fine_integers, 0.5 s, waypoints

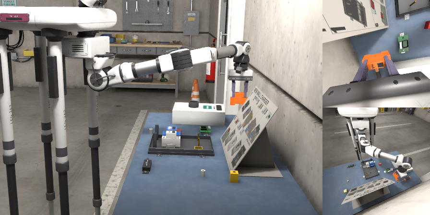R 819 316 206, 0 1 -100, -98 -19 -1, 44. Base. Camera 930 -1508 584, -26 94 -24, 96 27 1
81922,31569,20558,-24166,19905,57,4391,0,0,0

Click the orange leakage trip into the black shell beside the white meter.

76509,24664,23274,-16440,26695,132,3204,10,6,2
